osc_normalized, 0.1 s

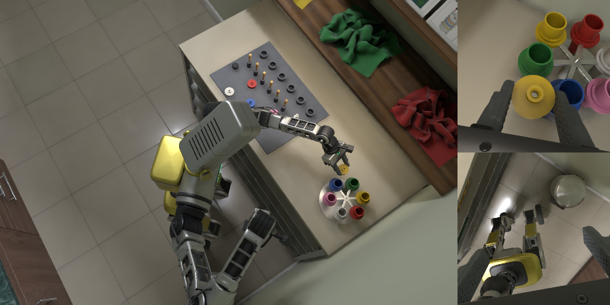R 280 -189 473, 0 0 -100, 0 -100 0, 110. L 612 217 132, 61 -34 -71, -49 -87 0, 46. Base. Camera 217 -345 1666, -7 32 -95, 97 24 1

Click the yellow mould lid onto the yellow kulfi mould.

[0.000, 0.000, 0.000, 0.000, 0.000, 0.000, -1.00, 0.128, -0.052, 0.000, 0.004, -0.003, 0.025, 0.39, 0.000, 0.000, 0.000]
